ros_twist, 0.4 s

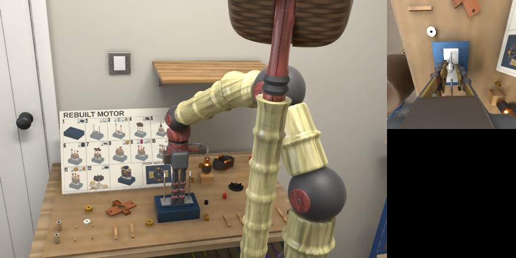R 526 101 77, 0 0 -100, 98 -19 0, 24. Base. Camera -439 520 766, 83 -40 -39, -42 -91 5

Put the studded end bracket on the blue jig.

twist: {linear: {x: -0.002, y: 0.001, z: -0.027}, angular: {x: 0.00, y: 0.00, z: 0.00}}
gripper: {position: 0.015}
cmd_vel: {linear: {x: 0.000, y: 0.000}, angular: {z: 0.000}}
